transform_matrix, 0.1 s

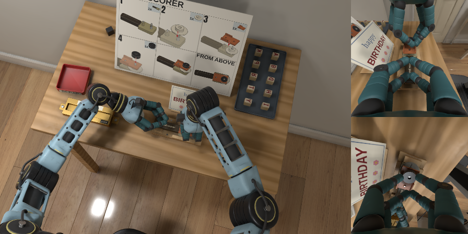R 544 -1 861, -5 12 -99, -90 -44 0, 21, tips 19 -19 130, 19 19 130, -19 6 126, -19 -6 126. L 541 91 855, 9 -88 -47, -100 -10 -1, 0, tips 19 6 130, 19 -7 130, -19 -6 130, -19 7 130. Base. Camera 177 -91 1964, 33 12 -94, 35 -94 0
right matrix: 0.433 -0.900 -0.055 0.544 -0.892 -0.436 0.122 -0.001 -0.134 -0.004 -0.991 0.861; gripper: 0.021; thumb: 0.019 -0.019 0.130; index: 0.019 0.019 0.130; middle: -0.019 0.006 0.126; ring: -0.019 -0.006 0.126
left matrix: 0.040 -0.995 0.091 0.541 -0.471 -0.099 -0.877 0.091 0.881 -0.008 -0.473 0.855; gripper: 0.000; thumb: 0.019 0.006 0.130; index: 0.019 -0.007 0.130; middle: -0.019 -0.006 0.130; ring: -0.019 0.007 0.130
base: 0.000 0.000 0.000

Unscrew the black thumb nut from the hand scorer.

right matrix: 0.904 -0.410 -0.123 0.536 -0.406 -0.912 0.058 -0.010 -0.136 -0.003 -0.991 0.861; gripper: 0.007; thumb: 0.018 -0.007 0.126; index: 0.019 0.000 0.123; middle: -0.019 0.000 0.123; ring: -0.019 0.000 0.123
left matrix: 0.043 -0.995 0.089 0.541 -0.475 -0.099 -0.874 0.091 0.879 -0.005 -0.477 0.851; thumb: 0.019 0.004 0.130; index: 0.019 -0.004 0.129; middle: -0.019 -0.002 0.129; ring: -0.019 0.004 0.129
